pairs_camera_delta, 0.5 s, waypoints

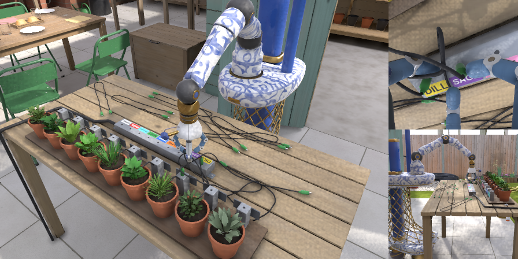R -15 89 1031, 2 82 57, 1 -57 82, 33, tips 0 -25 132, 21 12 133, -21 12 133. Base. Camera 736, -1 -81 -58

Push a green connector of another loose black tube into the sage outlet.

position x=+0 y=-1 z=-1 rotation rx=-0.1 ry=+0.0 rz=+0.1 grip=+1 thumb thumb_x=+0 thumb_y=+0 thumb_z=+0 index index_x=+0 index_y=+0 index_z=+0 middle middle_x=+0 middle_y=+0 middle_z=+0 | base forward=-1 left=+1 turn_left=+0.0
